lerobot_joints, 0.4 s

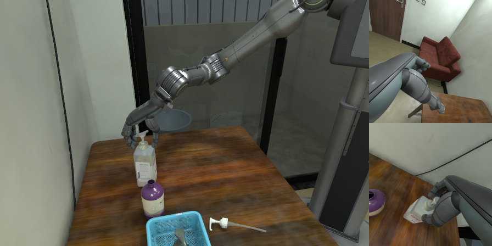R joints 6 49 101 17 -86 64, 541 -644 172, -1 0 -100, 55 -83 0, 56, tips 18 19 148, 25 93 149, 4 93 149, -15 91 145, -33 95 130. L joints 10 19 128 2 -77 94, 645 322 328, 71 -47 -52, -51 -85 8, 114, tips 18 13 147, 25 -124 148, 5 -124 149, -15 -125 145, -33 -123 122. Torso joints 820. Camera 1051 -112 647, -72 -50 -48, -56 83 -2
{"right_j1.pos": 5.5, "right_j2.pos": 49.1, "right_j3.pos": 100.5, "right_j4.pos": 16.7, "right_j5.pos": -86.4, "right_j6.pos": 63.5, "right_grip.pos": 49, "right_thumb_x.pos": 17.6, "right_thumb_y.pos": 19.2, "right_thumb_z.pos": 148.4, "right_index_x.pos": 25.2, "right_index_y.pos": 93.3, "right_index_z.pos": 149.4, "right_middle_x.pos": 4.1, "right_middle_y.pos": 92.7, "right_middle_z.pos": 149.3, "right_ring_x.pos": -14.7, "right_ring_y.pos": 91.2, "right_ring_z.pos": 144.7, "right_little_x.pos": -32.8, "right_little_y.pos": 95.4, "right_little_z.pos": 130.2, "left_j1.pos": 9.9, "left_j2.pos": 19.2, "left_j3.pos": 128.4, "left_j4.pos": 1.6, "left_j5.pos": -77.0, "left_j6.pos": 93.9, "left_grip.pos": 100, "left_thumb_x.pos": 17.9, "left_thumb_y.pos": 12.6, "left_thumb_z.pos": 147.0, "left_index_x.pos": 25.1, "left_index_y.pos": -124.1, "left_index_z.pos": 148.4, "left_middle_x.pos": 4.8, "left_middle_y.pos": -124.5, "left_middle_z.pos": 149.1, "left_ring_x.pos": -14.9, "left_ring_y.pos": -125.3, "left_ring_z.pos": 144.6, "left_little_x.pos": -33.4, "left_little_y.pos": -122.9, "left_little_z.pos": 122.4, "t1.pos": 819.9}

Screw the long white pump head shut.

{"right_j1.pos": -1.2, "right_j2.pos": 58.9, "right_j3.pos": 96.6, "right_j4.pos": 44.2, "right_j5.pos": -58.2, "right_j6.pos": 25.0, "right_grip.pos": 50, "right_thumb_x.pos": 17.7, "right_thumb_y.pos": 18.5, "right_thumb_z.pos": 148.4, "right_index_x.pos": 25.2, "right_index_y.pos": 93.8, "right_index_z.pos": 149.4, "right_middle_x.pos": 5.1, "right_middle_y.pos": 93.2, "right_middle_z.pos": 149.3, "right_ring_x.pos": -14.7, "right_ring_y.pos": 93.5, "right_ring_z.pos": 144.7, "right_little_x.pos": -32.8, "right_little_y.pos": 95.9, "right_little_z.pos": 130.2, "left_j1.pos": 9.9, "left_j2.pos": 19.2, "left_j3.pos": 128.3, "left_j4.pos": 1.6, "left_j5.pos": -76.9, "left_j6.pos": 93.9, "left_grip.pos": 100, "left_thumb_x.pos": 17.9, "left_thumb_y.pos": 12.6, "left_thumb_z.pos": 147.0, "left_index_x.pos": 25.1, "left_index_y.pos": -124.1, "left_index_z.pos": 148.4, "left_middle_x.pos": 4.8, "left_middle_y.pos": -124.5, "left_middle_z.pos": 149.1, "left_ring_x.pos": -14.9, "left_ring_y.pos": -125.3, "left_ring_z.pos": 144.6, "left_little_x.pos": -33.4, "left_little_y.pos": -122.9, "left_little_z.pos": 122.4, "t1.pos": 819.9}
